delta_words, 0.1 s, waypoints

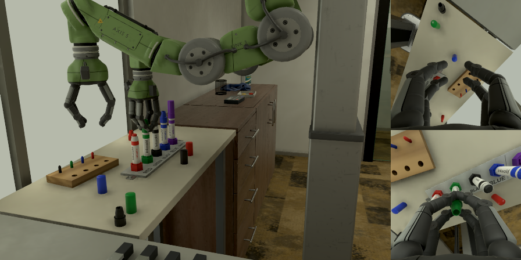R -163 274 1094, 0 100 0, 67 0 74, 0, tips 19 -2 145, 18 5 146, -18 4 146, -18 -3 145. L -257 194 860, 0 100 0, -98 0 -18, 31, tips 19 23 147, 18 -24 146, -18 -24 146, -18 24 147. Base. Camera 398, -1 25 97, 100 2 0

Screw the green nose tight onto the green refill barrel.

R right 0 cw 28 open 1t500521487i500470481m500471480r500529481 L away 1 cw 1 open 1t500500500i500499500m500500500r500500500 B500500500
